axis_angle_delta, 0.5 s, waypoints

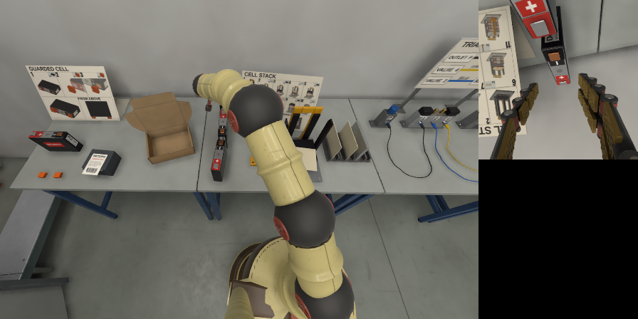R 807 439 215, 70 -2 -71, 6 100 2, 65. Base. Camera 45 210 896, 49 8 -87, 17 -98 0

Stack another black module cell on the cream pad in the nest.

position: 5.8 -0.2 -3.7; rotation: -0.16 0.55 0.82 10.2
